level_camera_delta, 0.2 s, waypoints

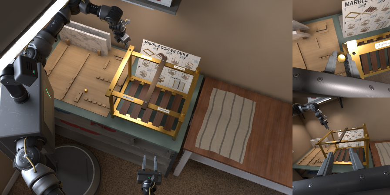R 93 1366 429, 5 14 99, 100 1 -5, 40. L -58 1442 1197, 19 97 16, 68 -1 -73, 23. Base. Camera 1849, 5 87 49, 100 -5 0

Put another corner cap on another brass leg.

R500500499 L529487482501506500477 B500500500
